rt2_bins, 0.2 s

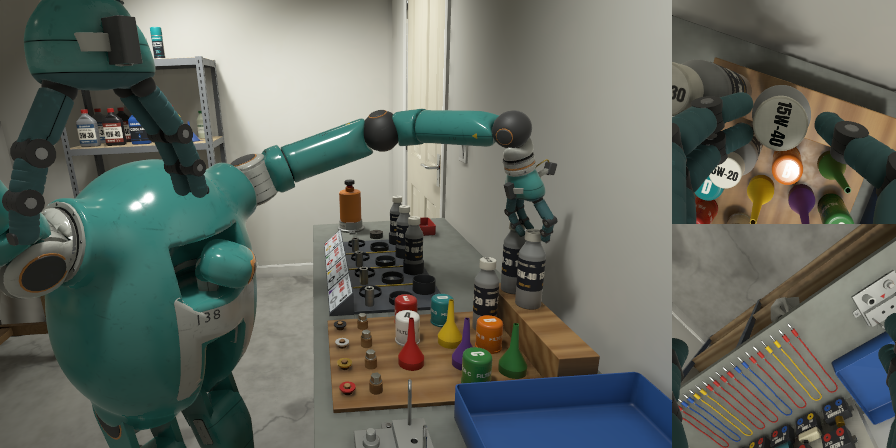R 388 -327 493, 0 0 -100, 0 100 0, 126, tips 0 -75 146, 12 74 147, -12 74 147. L 618 452 260, 21 27 -94, 75 -66 -2, 41, tips 0 30 145, 12 -28 147, -12 -29 147. Base. Camera 724 -546 572, -49 82 -29, 86 50 -4

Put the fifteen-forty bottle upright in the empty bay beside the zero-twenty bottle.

0 128 128 128 128 128 128 0 128 128 128 128 128 128 128 128 128 129 128 127 128 128 128 172 128 128 128 128 128 128 128 128 128 128 128 128
